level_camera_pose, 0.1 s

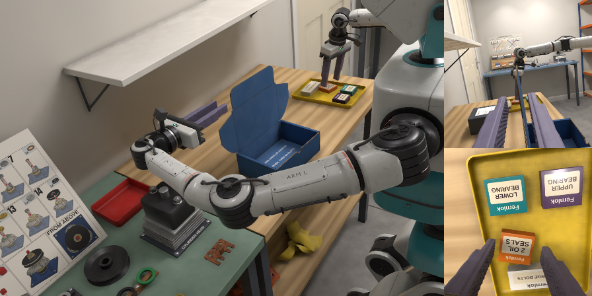R 335 709 1443, -11 98 13, -79 -1 -61, 66. L -88 505 953, 69 0 73, 73 -1 -69, 29. Base. Camera 761, -8 56 83, 99 15 0
R584677611489598513421499439066 L478626488569500573573499431029 B500500500

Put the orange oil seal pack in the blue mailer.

R584683611489598513421499439063
